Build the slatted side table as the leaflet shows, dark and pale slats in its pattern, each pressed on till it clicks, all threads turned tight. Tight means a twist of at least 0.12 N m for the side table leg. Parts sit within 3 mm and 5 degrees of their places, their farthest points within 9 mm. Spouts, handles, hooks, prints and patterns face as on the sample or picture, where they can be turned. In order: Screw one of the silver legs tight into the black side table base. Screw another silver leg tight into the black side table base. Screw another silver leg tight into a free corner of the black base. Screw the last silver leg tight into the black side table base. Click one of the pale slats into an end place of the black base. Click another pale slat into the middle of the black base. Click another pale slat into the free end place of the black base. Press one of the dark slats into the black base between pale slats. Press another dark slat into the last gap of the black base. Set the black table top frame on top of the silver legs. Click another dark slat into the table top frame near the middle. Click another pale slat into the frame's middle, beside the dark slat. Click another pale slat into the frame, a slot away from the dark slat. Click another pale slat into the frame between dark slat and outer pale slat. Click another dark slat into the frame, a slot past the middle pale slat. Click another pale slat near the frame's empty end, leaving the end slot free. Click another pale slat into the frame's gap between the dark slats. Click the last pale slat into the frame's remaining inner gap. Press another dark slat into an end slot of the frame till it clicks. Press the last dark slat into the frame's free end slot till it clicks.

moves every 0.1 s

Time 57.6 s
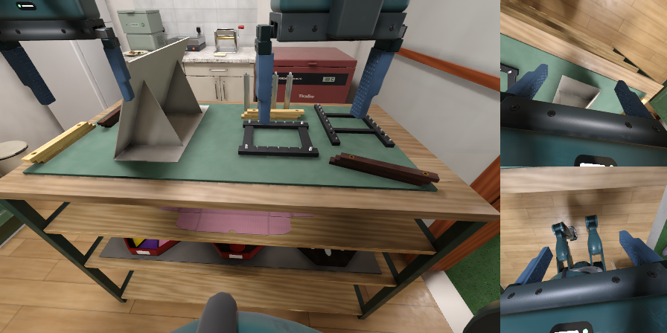C539 R518528307500600501599500511110e588486283 L435530329499600500401499489110e398488265 E493539

hold
R500498500 L500498500
R500494500e500494500 L500494500e500494500
R500489500e500488500 L500489500e500488500
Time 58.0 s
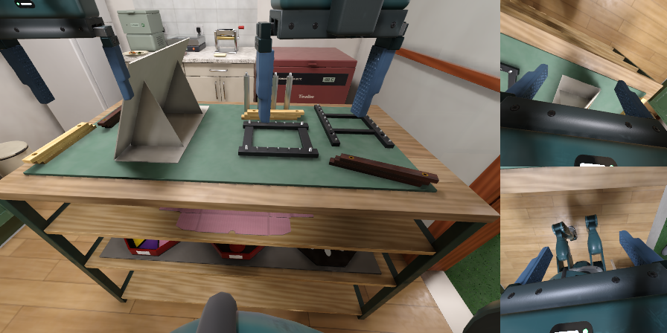C539 R518528307500600501599500511110e588486283 L435530329499600500401499489110e398489265 E493539

R500484500e500483500 L500484500e500483500
R500479500e500480500 L500479500e500480500
R500474500e499477500 L500474500e501477500
R500474500e499477500 L500473500e501477500
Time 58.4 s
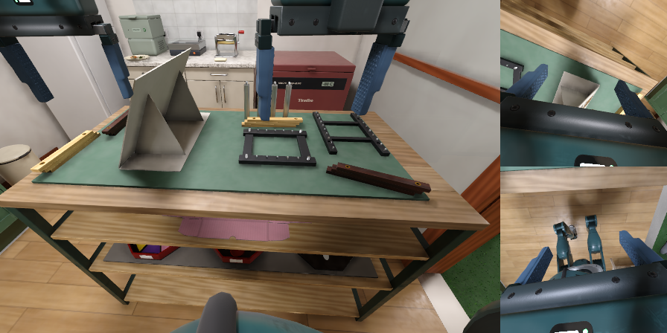C539 R518527307500600501599500511110e588487283 L435529329499600500401499489110e398489265 E493539

R500476500e500478500 L500476500e501478500
R500479500e500479500 L500479500e500479500
R500479500e500479500 L500480500e500479500
R500478500e500479500 L500478500e500479500
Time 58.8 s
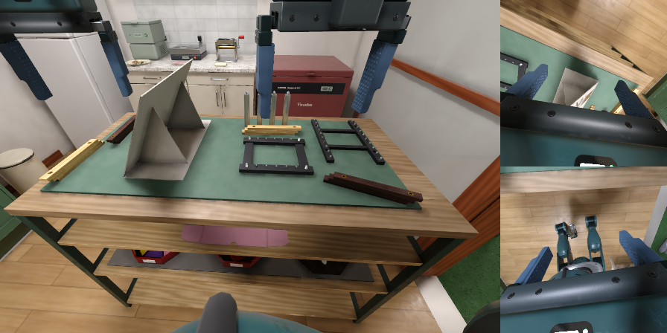C539 R518526307500600501599500511110e588486283 L435528329499600500401499489110e398489265 E493539

R500480500e500479500 L500480500e500479500
R500480500e500479500 L500479500e500479500
R500480500e500479500 L500480500e500479500
R500479500e500479500 L500480500e500479500
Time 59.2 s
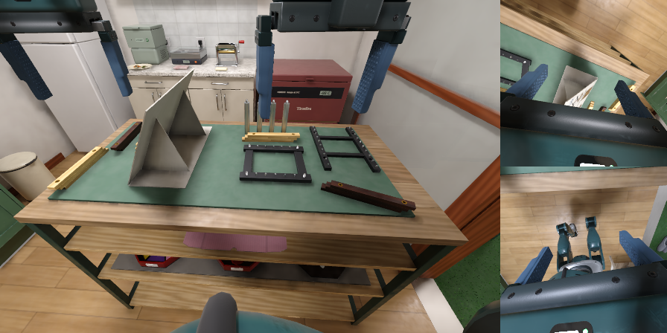C539 R518526307500600501599500511110e588486282 L435528329499600500401499489110e398489265 E493539

R500479500e500479500 L500479500e500479500
R500479500e500479500 L500479500e500479500
R500480500e500479500 L500480500e500479500
R500480500e500479500 L500480500e500479500
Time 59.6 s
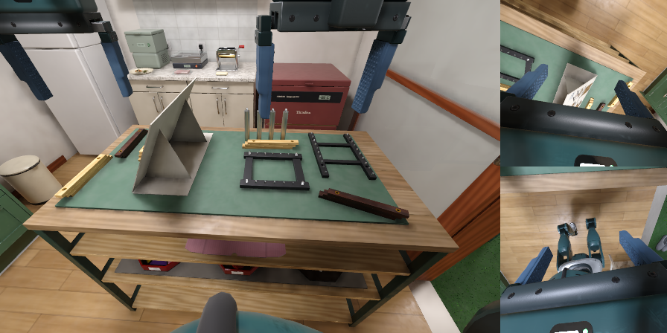C539 R518526307500600501599500511110e588485282 L435529329499600500401499489110e398488265 E493539

R500480500e500480500 L500480500e500480500
R500480500e500480500 L500480500e500480500
R500479500e500480500 L500479500e500480500
R500481500e501480501 L500481500e499480500
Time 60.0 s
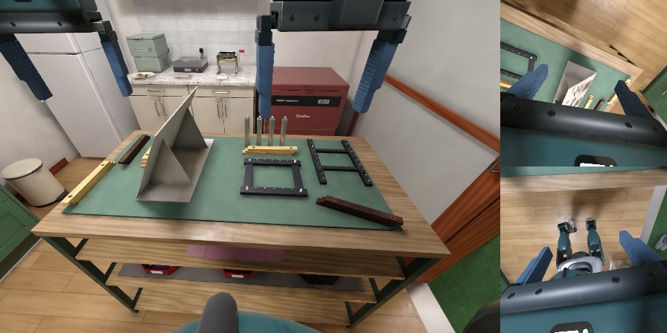C539 R518526307500600501599500511110e588486282 L435528329499600500401499489110e398489265 E493539

R500486500e502481501 L500486500e498481500
R500493500e501487501 L500493500e498488500
hold
hold
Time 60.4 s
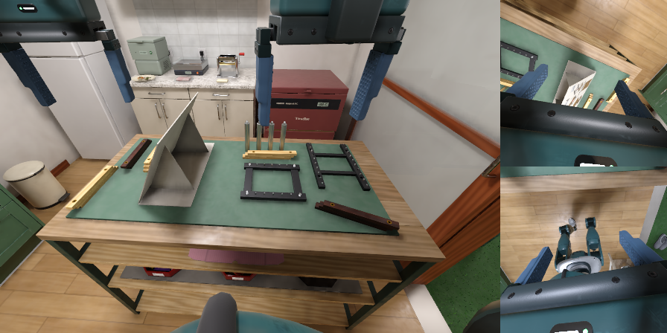C539 R518528307500600501599500511110e588486283 L435531329499600500401499489110e397488265 E493539

hold
hold
hold
R504493501500501500460 L496492499500496500460
R510489503500503500460 L489487497500489500460
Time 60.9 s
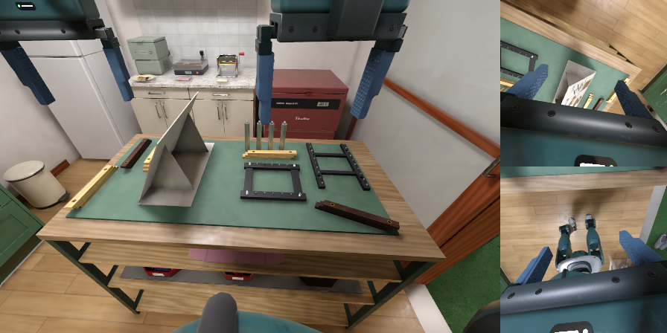C539 R518528307500600501599500511110e589486283 L435530329499600500401499489109e398488265 E493539

R523499507500508500460 L475494492500475500460
R536515512500513500460 L461506488500462500460e480503477
R544526516500516500460 L452514486500454500460e472512476
R547529516500517500464 L450516485500451499468e468521478
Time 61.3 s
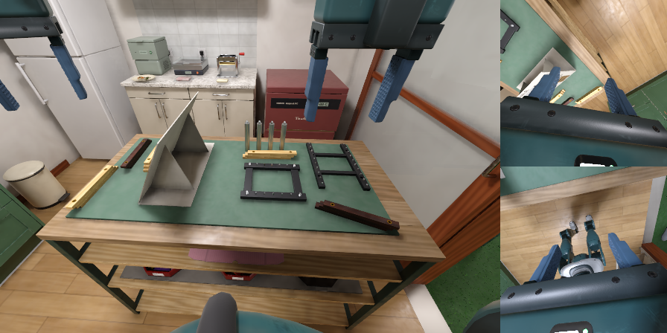C539 R532532312500600501600500494072e599491280 L420530324499600500419499441069e390490257 E493539

R548530516500517500500e534525488 L450517485499450499500e469524479
R548530516500517499500e531526487 L450517485499450500500e472526480
R548529516500517499500e528528488 L450517485499450500500e474527480
R548529516499517500500e526530488 L450517485500450500500e477529481
